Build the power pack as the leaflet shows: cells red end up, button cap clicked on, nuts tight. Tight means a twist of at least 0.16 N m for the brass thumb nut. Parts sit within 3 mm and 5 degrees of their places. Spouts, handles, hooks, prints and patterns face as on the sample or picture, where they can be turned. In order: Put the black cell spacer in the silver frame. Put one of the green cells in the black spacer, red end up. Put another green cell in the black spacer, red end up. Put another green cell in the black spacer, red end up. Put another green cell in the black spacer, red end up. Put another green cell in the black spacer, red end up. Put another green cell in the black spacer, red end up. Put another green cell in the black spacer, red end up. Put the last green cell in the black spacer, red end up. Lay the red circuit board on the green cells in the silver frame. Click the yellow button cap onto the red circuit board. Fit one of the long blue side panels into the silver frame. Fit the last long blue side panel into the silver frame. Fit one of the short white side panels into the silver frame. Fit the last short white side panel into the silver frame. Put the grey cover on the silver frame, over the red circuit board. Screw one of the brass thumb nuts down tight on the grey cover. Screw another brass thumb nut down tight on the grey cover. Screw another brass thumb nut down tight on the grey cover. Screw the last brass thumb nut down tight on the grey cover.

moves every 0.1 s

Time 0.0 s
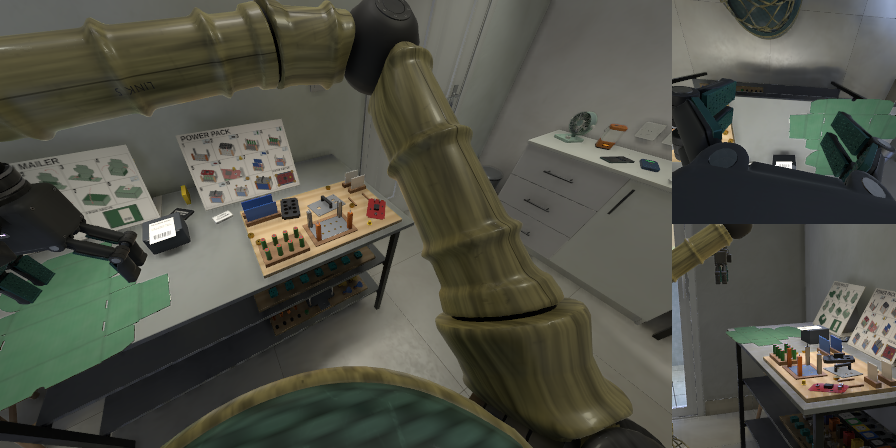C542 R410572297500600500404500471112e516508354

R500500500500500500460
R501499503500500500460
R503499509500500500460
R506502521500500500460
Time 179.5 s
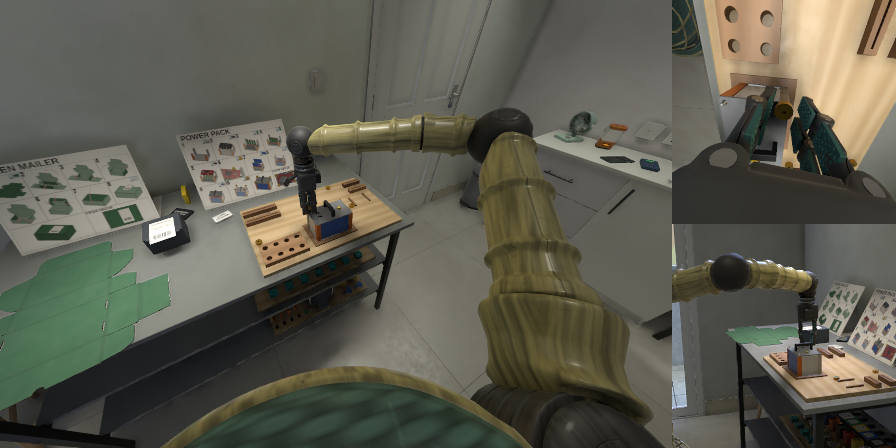C542 R475624408500600499459500591032e588547372

R500500499500447500500
R500501500500447500500
R500500500500448500500
R499499500500448500500e500509502
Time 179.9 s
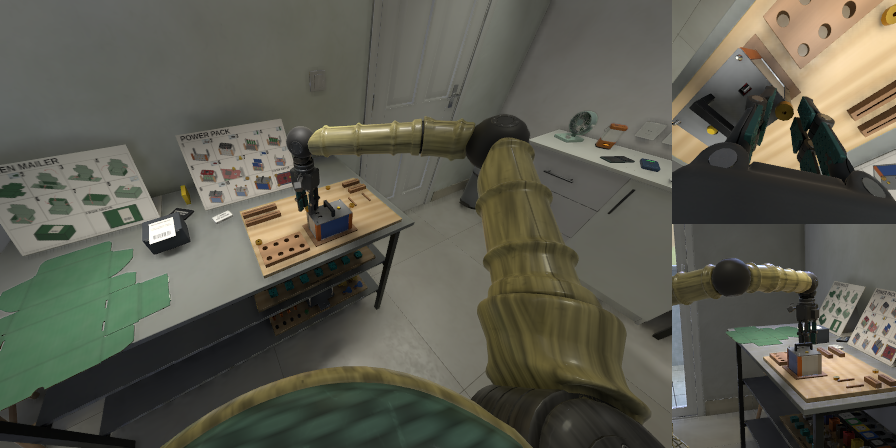C542 R475624408500600500407500536032e589551372

R499499500500448500500
R500501500500448500500
R500500500500447500500
R500500499500447500500e501507501
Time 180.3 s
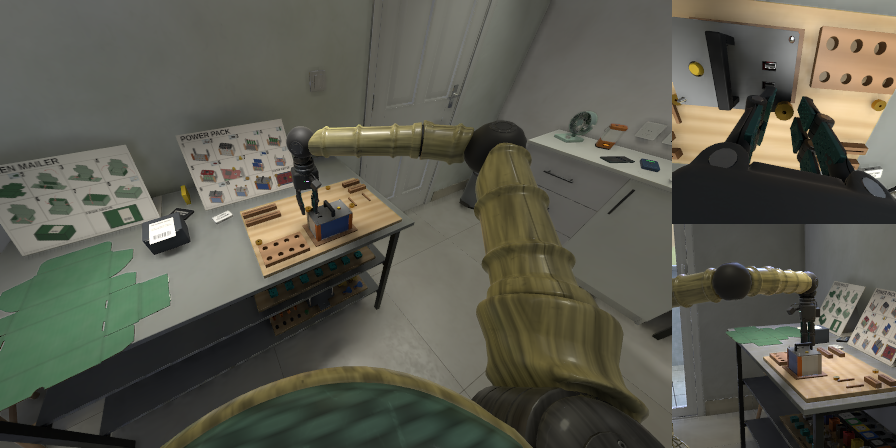C542 R475624408500600499408499460032e589554373

R500500499500448500500
R500500500500451500500
R500499500500469500500
hold
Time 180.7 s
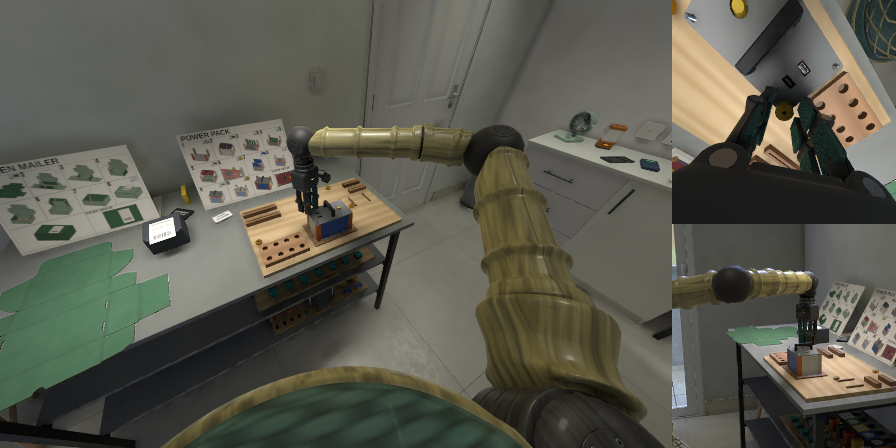C542 R475624408500600499452499412032e589556373

hold
R499500500500500500468
hold
hold
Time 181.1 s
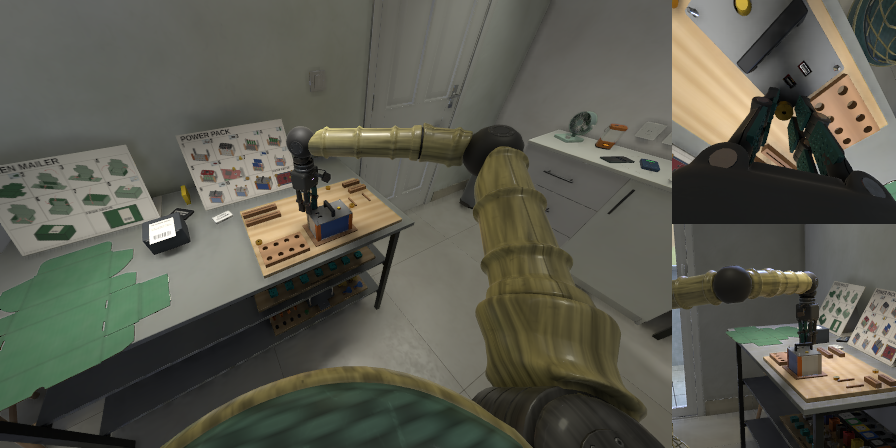C542 R475624408500600499453499412020e589556373

hold
R500500500500503500500
R500500500500519500500e500501500
R500499500500534500500
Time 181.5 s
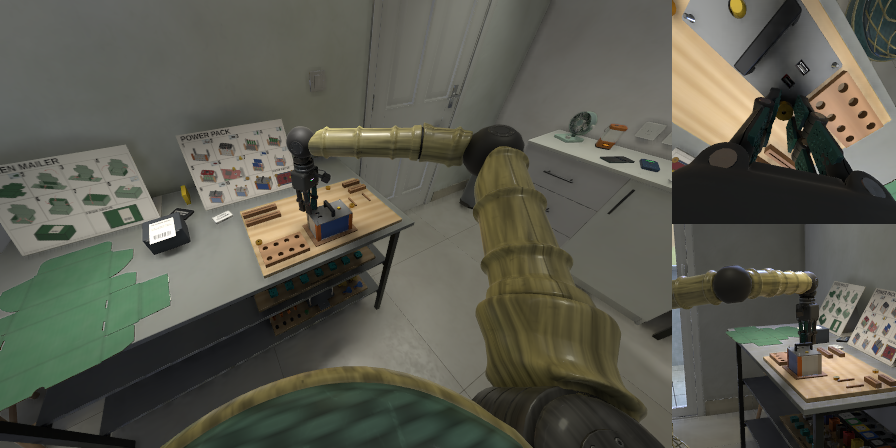C542 R475624408500600499444499417020e589556373

R500499500500527499500
hold
R500499500500504500500
hold
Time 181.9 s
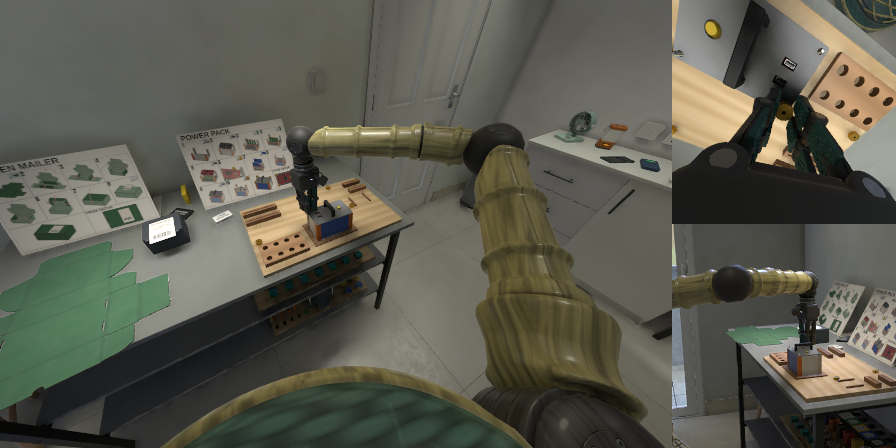C542 R475624408500600499426499433020e589555373

R500499500500504500500
R500500500500520500500
R500500500500535500500
R500500500500527499500
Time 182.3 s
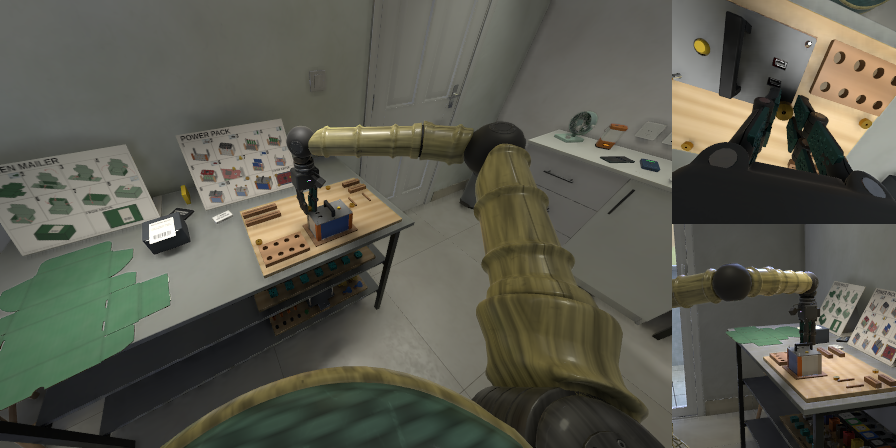C542 R475624408499600499411499455020e589554373

hold
hold
R500500499501501500500
hold
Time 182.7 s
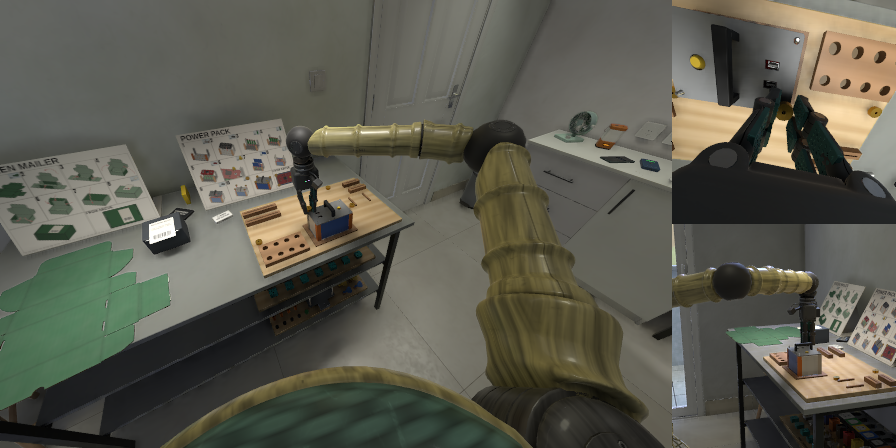C542 R475624408500600499407500462019e589553373

hold
R500500500500500500516
hold
hold
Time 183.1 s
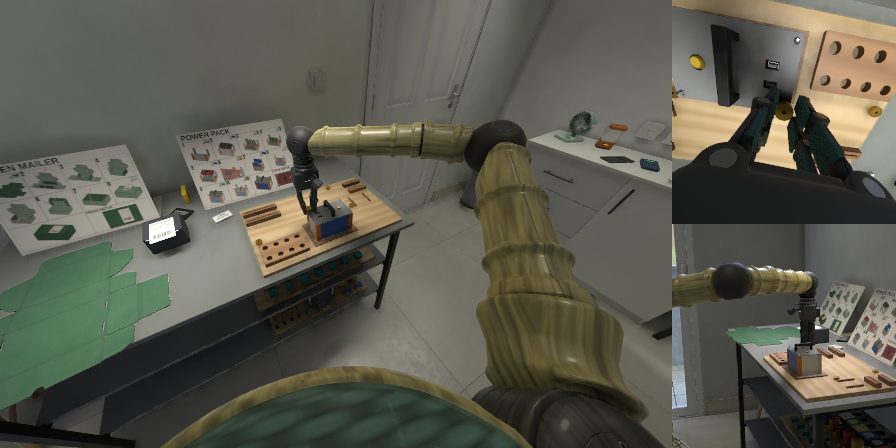C542 R475624408500600499407500462031e589553373

hold
hold
hold
R500495499
R500490501e500499500
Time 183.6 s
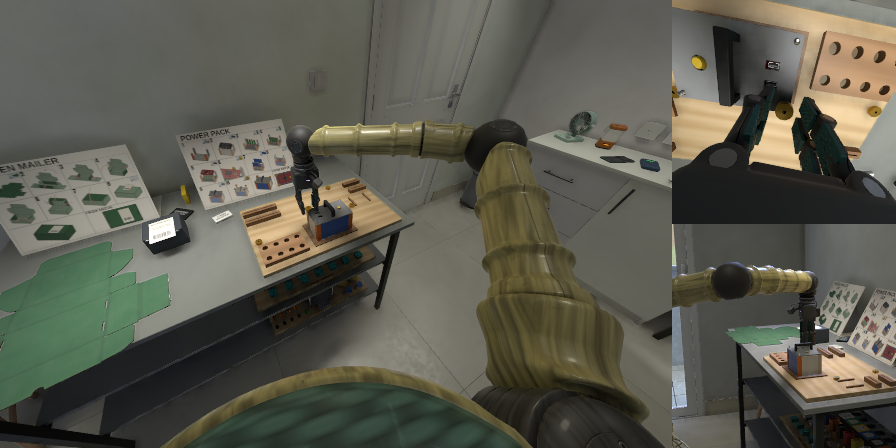C542 R475622408500600499407500462036e589553372

R502485509500501500500
R504485520
R507491535500501500500
R510498547
